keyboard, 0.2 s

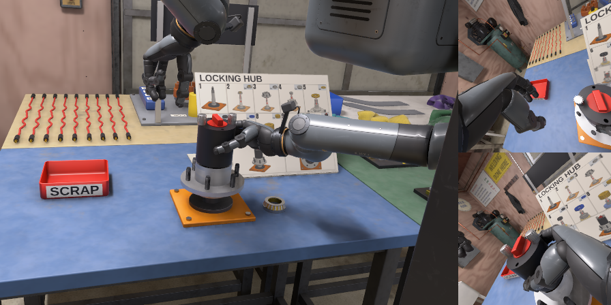R -2 332 931, -95 27 -16, -16 2 99, 77, tips 9 1 123, 28 93 125, 6 95 125, -17 95 121. L -104 223 865, 0 100 0, 77 0 -64, 44, tips 17 -16 123, 26 -77 125, 6 -77 124, -13 -40 66. Base. Camera 505, 3 36 93, 100 -8 0

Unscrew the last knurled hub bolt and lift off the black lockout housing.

R> d1 r2 x14 ring 5 1 0 L> a5 r1 s3 e1 x1
